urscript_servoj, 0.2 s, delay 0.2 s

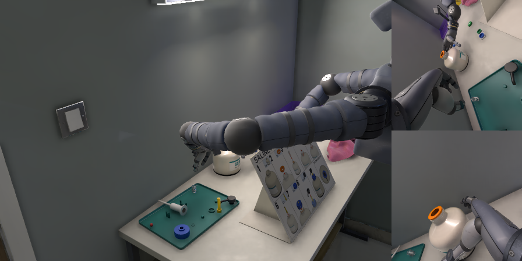R joints 76 15 -122 79 -27 -40 -157, 638 70 86, 30 87 -39, 94 -33 0, 96, tips 15 -30 113, 21 123 113, 4 123 114, -13 124 110, -29 119 91. L joints 90 60 -108 82 128 -42 -86, 596 318 135, 31 5 -95, -16 99 0, 19, tips 15 -23 125, 15 -70 125, 6 -43 74, -10 -40 66, -21 -39 60. Torso joints 727. Base. Camera -217 1121 775, 66 -64 -40, -71 -70 -6
servoj([1.3232, 0.2686, -2.1333, 1.3869, -0.4737, -0.6939, -2.7418]) # right
rq_move(0) # right
set_thumb([0.015, -0.030, 0.113]) # right
set_index([0.021, 0.123, 0.113]) # right
set_middle([0.004, 0.123, 0.114]) # right
set_ring([-0.013, 0.124, 0.110]) # right
set_little([-0.029, 0.119, 0.091]) # right
servoj([1.5662, 1.0522, -1.8892, 1.4308, 2.2315, -0.7401, -1.4962]) # left
rq_move(205) # left
set_thumb([0.015, -0.023, 0.125]) # left
set_index([0.015, -0.070, 0.125]) # left
set_middle([0.006, -0.043, 0.074]) # left
set_ring([-0.010, -0.040, 0.066]) # left
set_little([-0.021, -0.039, 0.060]) # left
set_torso([0.727])
set_base([0.000, 0.000, 0.0000])

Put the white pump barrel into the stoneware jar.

set_middle([0.004, 0.124, 0.114]) # right
set_ring([-0.013, 0.125, 0.110]) # right
set_little([-0.029, 0.120, 0.089]) # right
servoj([1.4134, 1.1983, -1.7955, 1.3394, 2.3764, -0.7731, -1.8976]) # left
rq_move(202) # left
set_thumb([0.015, -0.022, 0.124]) # left
set_index([0.015, -0.071, 0.125]) # left
set_middle([0.006, -0.044, 0.074]) # left
set_base([0.000, 0.000, 0.0003])
